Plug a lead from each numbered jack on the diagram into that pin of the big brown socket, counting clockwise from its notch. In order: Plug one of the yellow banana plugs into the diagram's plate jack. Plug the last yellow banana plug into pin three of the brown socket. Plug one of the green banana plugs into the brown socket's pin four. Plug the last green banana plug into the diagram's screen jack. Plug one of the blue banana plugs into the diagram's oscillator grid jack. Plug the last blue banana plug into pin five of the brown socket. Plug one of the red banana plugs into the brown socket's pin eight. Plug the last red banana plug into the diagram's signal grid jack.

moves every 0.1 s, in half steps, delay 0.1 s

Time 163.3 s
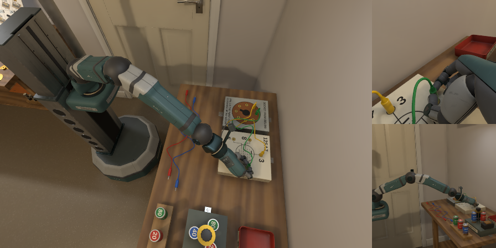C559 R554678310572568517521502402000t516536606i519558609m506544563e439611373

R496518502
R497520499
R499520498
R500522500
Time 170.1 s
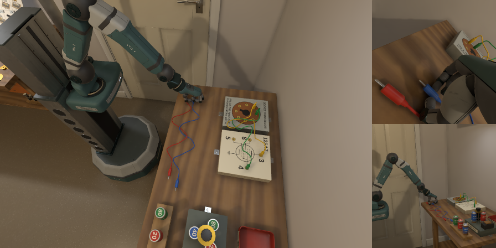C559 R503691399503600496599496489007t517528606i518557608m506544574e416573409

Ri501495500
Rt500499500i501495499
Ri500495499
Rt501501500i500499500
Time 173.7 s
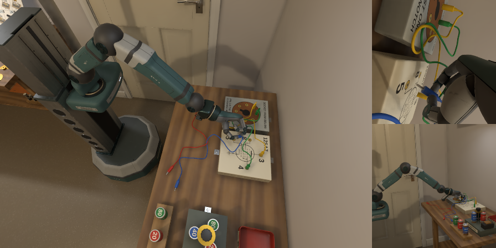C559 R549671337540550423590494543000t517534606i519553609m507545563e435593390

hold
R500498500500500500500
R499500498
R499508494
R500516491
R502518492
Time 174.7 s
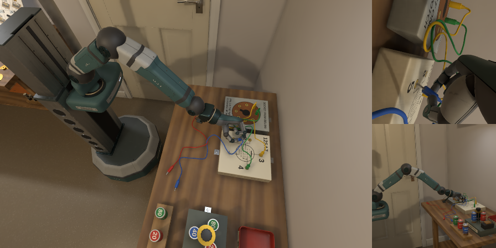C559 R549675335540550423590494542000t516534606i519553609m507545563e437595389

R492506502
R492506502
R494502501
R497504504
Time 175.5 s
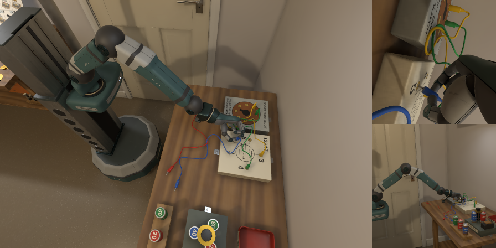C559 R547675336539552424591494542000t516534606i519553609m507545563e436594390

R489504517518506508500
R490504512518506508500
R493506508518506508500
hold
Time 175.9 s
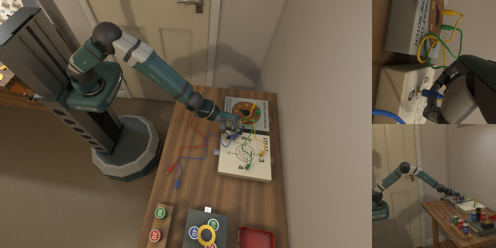C559 R545675339533563429592494538000t516534607i519553610m507545563e434592391

hold
Ri506477480
hold
Rt504521485i507475477
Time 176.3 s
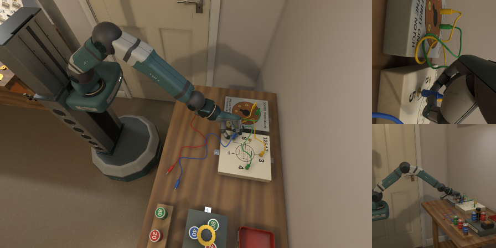C559 R545676339531566432593494536000t517534607i519553610m507545563e434592391

R500506500500500500500t504522484i507474476
R503508496497498499500
R502510495t504522483
R500512496498500501500
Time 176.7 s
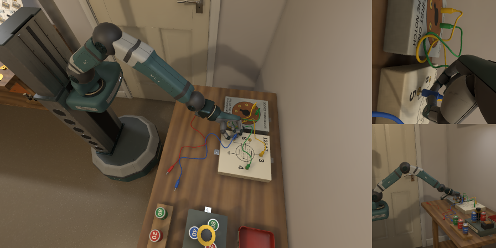C559 R545676339531565431593494536000t517534607i519553610m507545563e435592390

R497516499i507474476
R496518502
R496520505
R498522505
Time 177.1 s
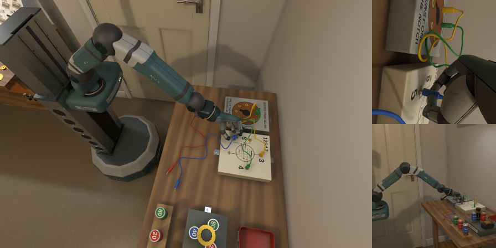C559 R545676338532564430593494537000t517534607i519553610m507545563e435593390

R500524504
R502526504
R503526501501500502500
R504524498
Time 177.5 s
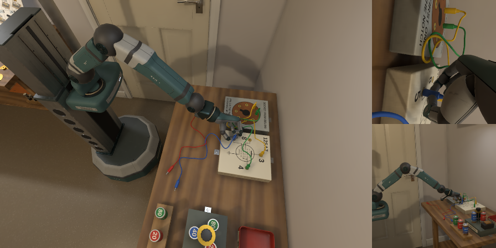C559 R545678339532564430593494537000t516534607i519553610m507545563e436593390

R501524497
R500524496
R498524496
R496524497
R496524500
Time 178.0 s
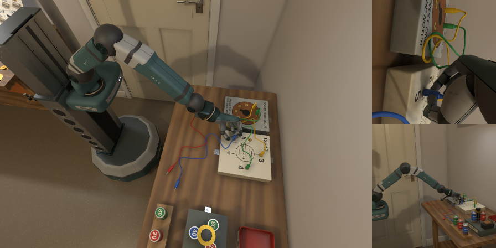C559 R545678339532564430593494537000t516535607i519554609m507545563e436593390

R497524504
R499524503
R500524500
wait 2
R501512497t502512494i503484490
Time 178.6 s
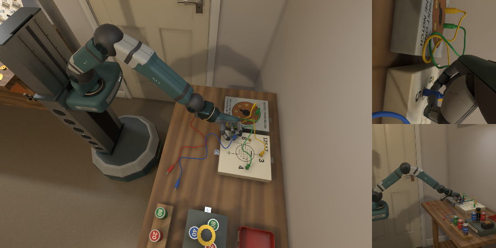C559 R545678339532564430593493536000t516535606i519554609m507545563e436593390

R501502497t500499500i500499500
R498494501t500498500i500502500
R497490504t500496501i499504500
R496482509t500490499i499512498m500499503
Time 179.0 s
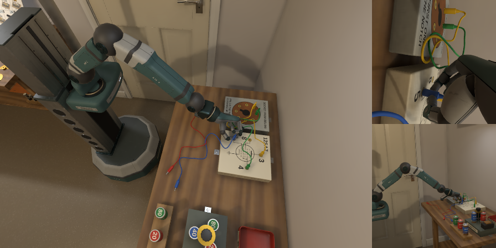C559 R545677339531565431593494537003t516533607i518556610m507545563e435592390

R491472514t499480501i497525496m500499506
R482458509505502502500t499480510i497530510
R470444498513508502500t499478516i498524517m500500506
R451436476517516502500t501485514i500512514m500500505
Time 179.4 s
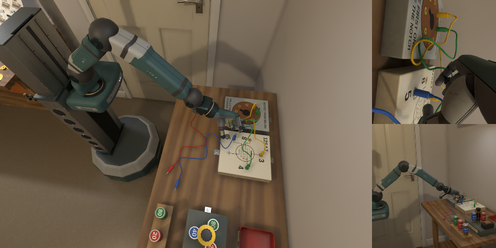C559 R543672341531566432593494536031t515515610i516579611m507544568e432588392

R434440458522524502500t502492507i501504506m500500504
R425456440524528503500t500498502i500501502m500500503
R422472431524530503500t500499500i500501500
R424486425523532501500
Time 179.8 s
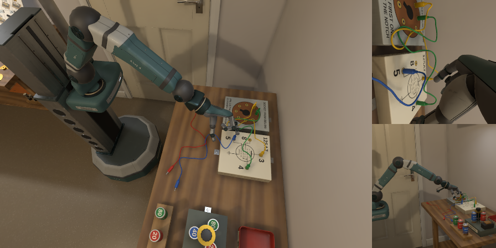C559 R530660333520576438598491520053t517501624i515593626m507544573e421580392

R425496424522532502500t499498500
R428506425522532502500t499499500
R430514424521532500500
R430522424520532499500
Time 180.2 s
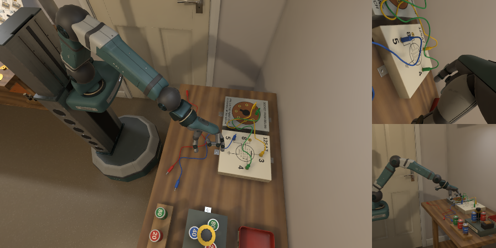C559 R512660317504587451599491492054t515499624i515593625m507544574e414577386

R431528426520532499500
R434536427520532499500
R434546428520532499500
R439558433520532499500
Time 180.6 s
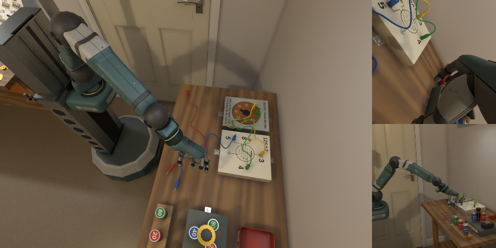C559 R499665304496593463595492470054t515500624i515593625m507544574e413579381

R446566441519530497500
R459562458514524497500
R475546475511516499500
R487524489
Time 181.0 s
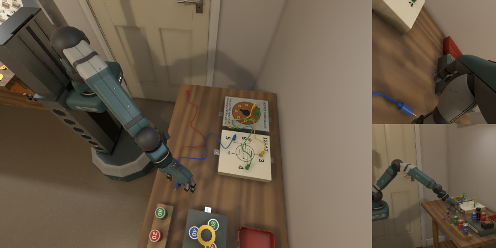C559 R488678293491597477586496450054t515500624i515594625m507544574e413584373

R495508496
hold
hold
R495502512506510494500t500504500i500495498
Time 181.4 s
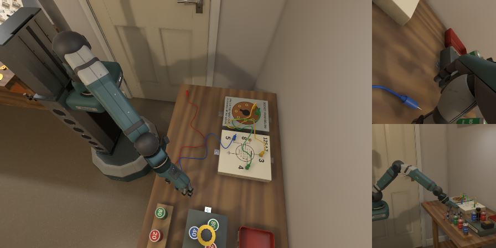C559 R486682291490597480585497447054t515500624i515594625m507544574e414586371

R489504522512520489500t500506497i500493495
R489502526514522488500t500506496i500493493
R488502524515520490500t500505493i500495493
R492500515510514493500t500503494i500496492
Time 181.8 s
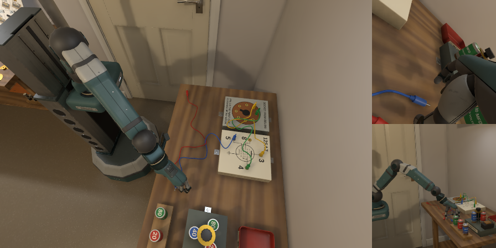C559 R484682296496599489577496436043t515506621i515585619m507544574e413584372

Rt500505492i500496493
Rt500506491i500496492
Rt500505492i500496495
R501506502t501505494i501496497
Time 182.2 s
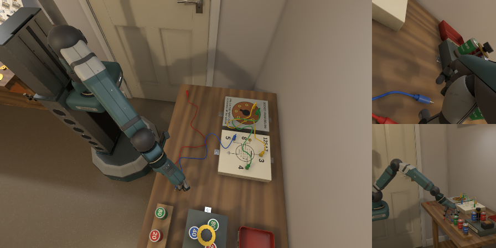C559 R484682297498600492574496433034t516513611i516579609m507544574e412583373

R501510502t501504497i501496499
R500514500t501505498i501495499
R500516500t500505499i500495500
R500516500t500505499i500495500
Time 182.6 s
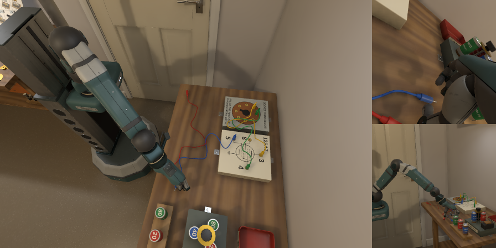C559 R484685297497600492574496433025t516518607i517574607m507544574e412583373

R500516500t500503500i500495500
R500514500t501502500i501495500
R500514500t501502500i501495500
R500514500t501503500i501495500
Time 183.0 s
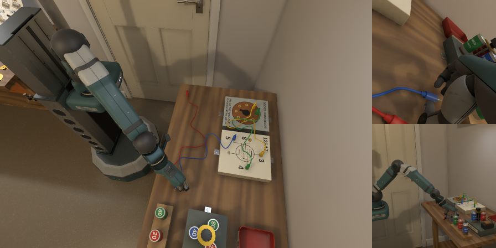C559 R484688297497600492574496433018t517523606i517567607m507544574e413585372

R500512500t500504500i500495500
R500512500t500504500i500495500
R500512500t500504500i500495500
R500508500t500504500i500495500
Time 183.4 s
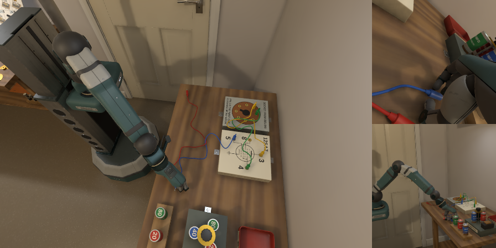C559 R484691297497600492574496433010t517528606i518561608m507544574e414586371

R500504500t500504500i500495500
Rt501504500i501495500
Rt501504500i501495500
R500502500t500499500i500499500
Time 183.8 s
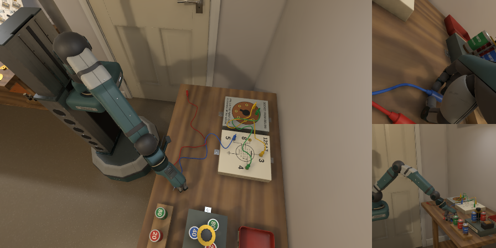C559 R484691297498600492574496433003t518532606i519556608m507544574e414586371

R500500500t501507497i501494496m500500498
Rt502515492i503487491m500500497
Rt502520489i504483488m500500497
Rm500500497
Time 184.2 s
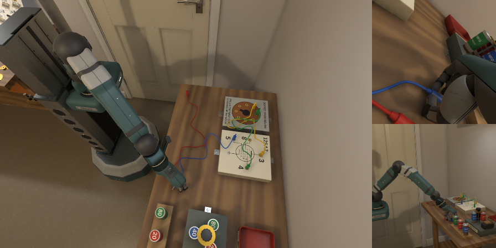C559 R484691297497600492574496433000t518534605i519555607m507544572e414586371

Rt502518490i504481487m500500497
Rt502518491m500500497
Rm500500497
R500498500m500500497
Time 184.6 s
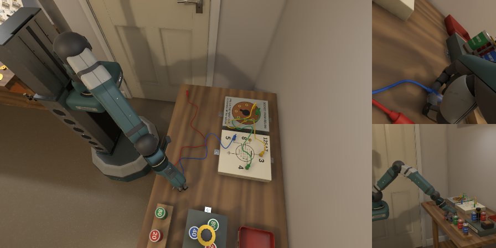C559 R484691297497600492574496433000t518536605i519555608m507544568e414586371

R500488500
R501474502m500500497
R508458507500502496500
R520444516502506490500
